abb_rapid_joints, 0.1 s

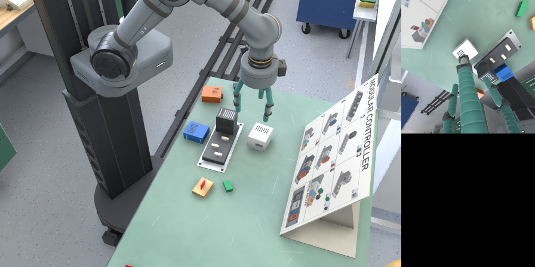R joints 28 -64 33 95 -6 61 -5, 487 195 131, -9 12 -99, 32 -94 -14, 87. Torso joints 790. Camera 981 -504 934, -49 47 -74, 71 71 -3
MoveAbsJ [27.6,-64.2,33.0,95.2,-5.7,61.1,-5.3], vmax, fine, tool0;
g_MoveTo 86.5;
Set_torso [790.0];

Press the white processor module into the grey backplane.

MoveAbsJ [16.9,-62.5,38.1,91.0,-22.6,63.9,14.4], vmax, fine, tool0;
